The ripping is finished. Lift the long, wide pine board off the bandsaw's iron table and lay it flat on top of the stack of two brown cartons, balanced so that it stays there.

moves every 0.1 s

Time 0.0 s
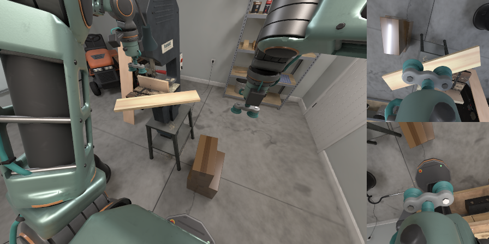C546 R548562322500600501593501462040e579499255 L455552372499600500407499538040e462497298

hold
L500505499500499500500
L500512498500498499500
L501522496500496499500
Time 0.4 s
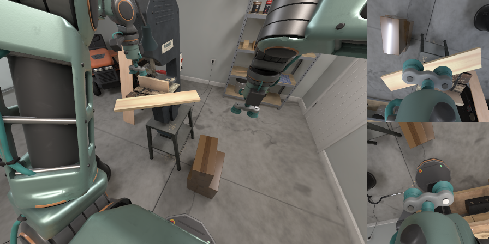C546 R548562322500600501593501462040e579499255 L455556371500600500407500536040e464497299

L502531494499494499500
L502540493499493498500
L502547493499492497500
L501550494500491497500
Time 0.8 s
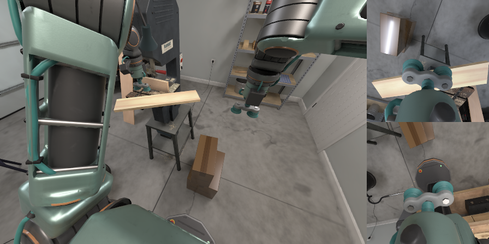C546 R548562322500600501593501462040e578499255 L455573369504600499403504526040e473501300

L501550496500490497500
L500551502499490497500e511518521
L499550510499489497500e503520528
L497546521500489496500e492521532
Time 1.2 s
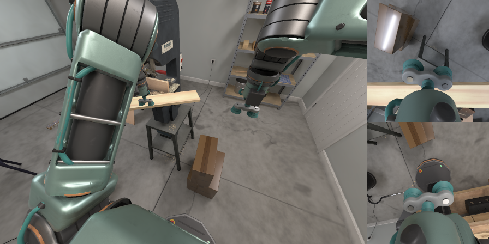C546 R548563322499600501593501462040e578499255 L455595371509600499401509510040e477508309

L495540531500488496500
L494531539500489496500
L493523545501490496500
L493516548501491497500
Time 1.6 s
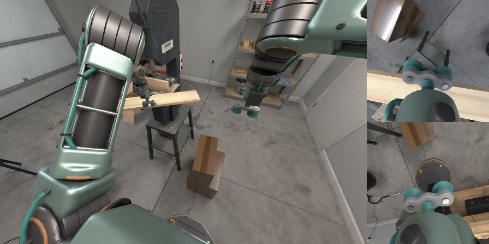C546 R548562322500600501593501462040e579499255 L453607388514599500401514495040e467518324

L493511551501492497500
L493508550501493497500
L493506546501493498500
L494505538501494498500
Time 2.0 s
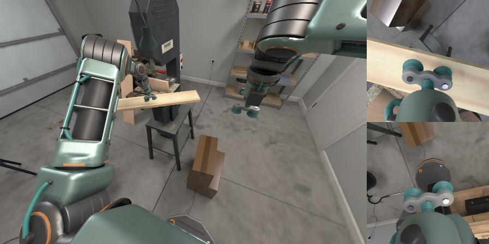C546 R548562322500600501593501462040e579499255 L450611408517598502403517484040e451530335

L495503532501495498500
L497502525
L498501517501498499500
L499500510501498499500
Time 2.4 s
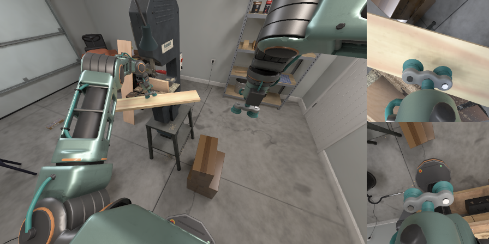C546 R548562322500600501593501462040e579499255 L448613417519598503404520480040e442541341

hold
hold
hold
L500500500
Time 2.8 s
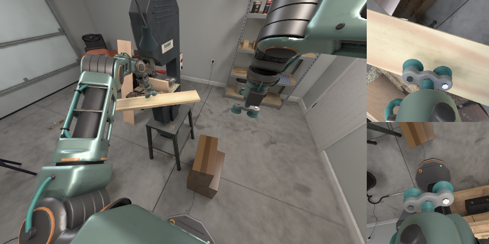C546 R548562322500600501593501462040e578499255 L448612418520598504404520479040e441542341

L500502500500500500460
L500507500
L500511500
L499514499
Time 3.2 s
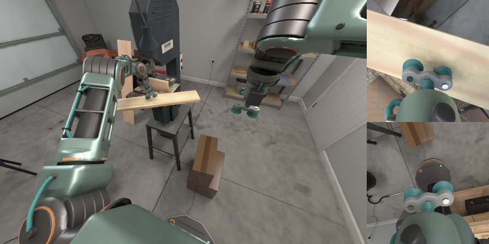C546 R548562322500600501593501462040e579499255 L448616418520598504404520479000e441543342

L500514500
L500512500
L500510500
L500508499
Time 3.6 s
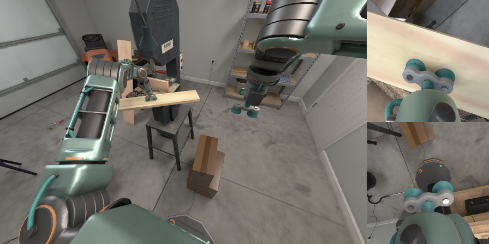C546 R548562322500600501593501462040e578499255 L448621418519598504404519479000e442546343

L500505500
hold
hold
hold
L500501500
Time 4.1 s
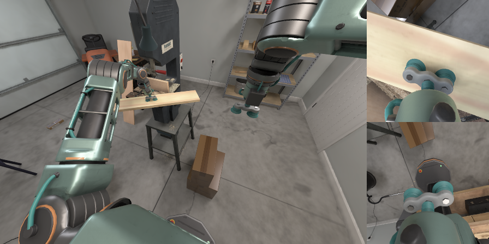C546 R548562322500600501593501462040e578499255 L448621418519598504404520479000e442546343

L500497500
L500491500
L500484500
L500481500
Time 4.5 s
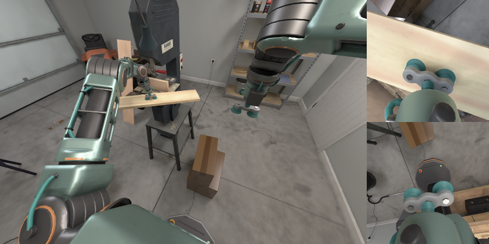C546 R548562322500600500593501462040e578499255 L448617418518598504404518479000e443544342

L500481499
L499488499
L500494500501500497500
L500499500
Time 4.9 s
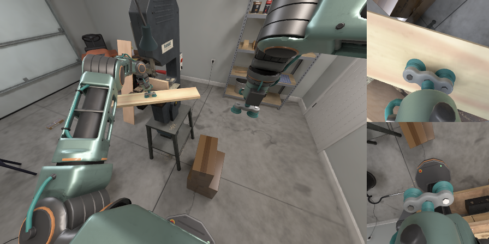C546 R548562322500600501593501462040e578499255 L448614418519598504404519479000e442542341

hold
L501498498
L506498493500499498500
L513497487500497498500
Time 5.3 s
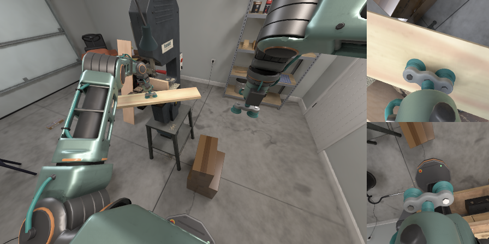C546 R548562322500600500593501462040e579499255 L450614416519598504405520478000e443541341

L522497479500495498500
L529496473501495499500e538473485
L535496466501494499500e545472480
L538496462500492499500e543472476
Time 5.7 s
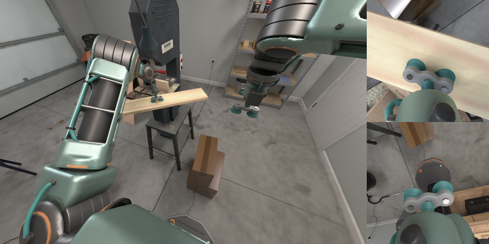C546 R548563322500600500593501462040e578499255 L463614404519598507407520469000e458530334

L540499462499492499500e539475474
L542501464499492499500e536480475
L544506468500492498500e534487477
L545510472500491498500e531493479
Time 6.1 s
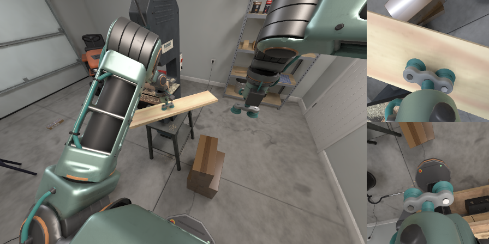C546 R548563322500600500593501462040e578499255 L481616390518598509413520456000e476522324

L547515476500491498500e530499483
L547519480500492498500e528505488
L546523486501492498500e524509493
L546527490501491498500e516511499
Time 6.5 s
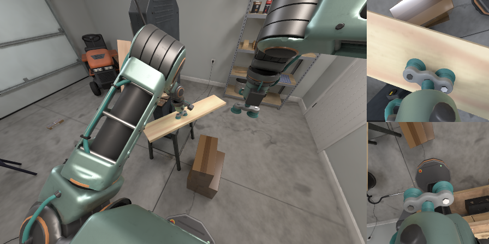C546 R548563322500600501593501462040e578499255 L501626383516598512421520442000e488524318

L544529494501491498500e508513505
L543531497501492498500e506518509
L543532499501492498500e506522512
L543533499501492498500e509527512
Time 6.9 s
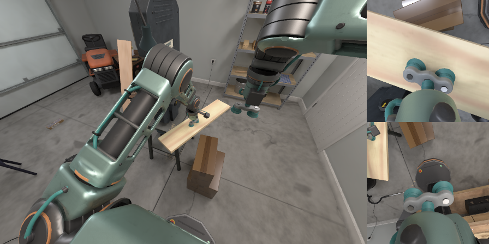C546 R548562322500600501593501462040e578499255 L520640382514598513430519431000e493532321

L541535499502493498500e510531513
L538537499502493498500e512535511
L532537499502494498500e512536509
L526537499502495498500e509537510
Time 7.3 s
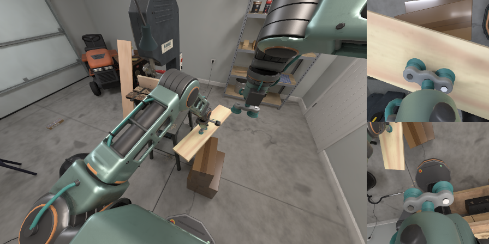C546 R548562322500600501593501462040e578499255 L535656381513598515438520424000e498547326

L519533500502496498500e505533509
L513527501e506528505
L507520501502499498500e504520503
L504513500e503513502
